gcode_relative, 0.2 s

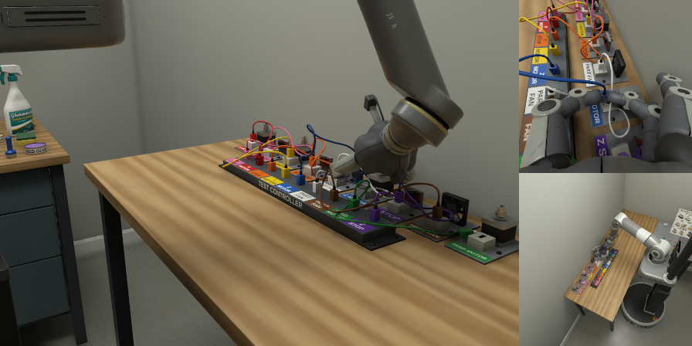R 621 -97 57, 33 74 -59, 93 -35 9, 8, tips 0 -18 159, 30 94 177, 0 13 161, -30 94 177. Base. Camera -124 -749 378, 57 76 -31, 80 -60 -1

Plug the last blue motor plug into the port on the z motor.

G91 G1 X-1.4 Y0.3 Z-0.3 A0.1 B-0.1 C-0.4 S0.0
